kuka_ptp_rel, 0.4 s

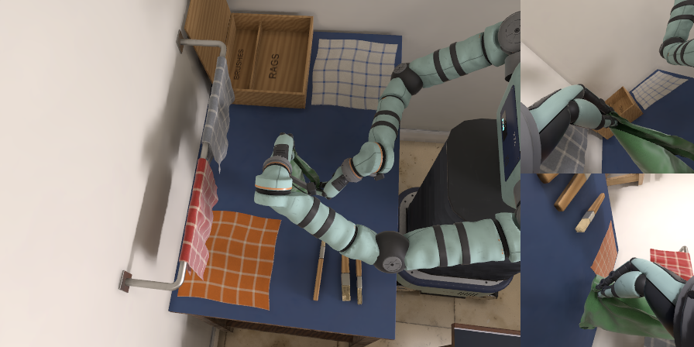R joints 58 11 -56 93 31 -88 27, 532 78 101, 59 -31 -75, 47 88 0, 0, tips 12 37 105, 21 42 105, 2 40 106. L joints 77 29 -21 55 -113 102 96, 606 59 292, -6 -38 -92, -8 92 -38, 0, tips 12 -34 105, 19 -41 105, 4 -41 106. Torso joints 237. Base. Camera 519 560 1364, 13 -37 -92, -99 -12 -9

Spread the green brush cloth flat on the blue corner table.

R: PTP_REL {A1 -0.65, A2 4.63, A3 3.18, A4 3.71, A5 6.31, A6 0.47, A7 -3.03}
R: SET_thumb({thumb_x 0.6, thumb_y 3.8, thumb_z -1.7})
R: SET_index({index_x 0.3, index_y -2.1, index_z -1.1})
R: SET_middle({middle_x 0.2, middle_y -1.2, middle_z -1.1})
L: PTP_REL {A1 -1.80, A2 1.22, A3 0.79, A4 3.40, A5 -0.79, A6 -1.35, A7 3.41}
L: SET_thumb({thumb_x 1.0, thumb_y -2.3, thumb_z -0.6})
L: SET_index({index_x -0.3, index_y 2.2, index_z -1.1})
L: SET_middle({middle_x 0.1, middle_y 1.7, middle_z 0.1})
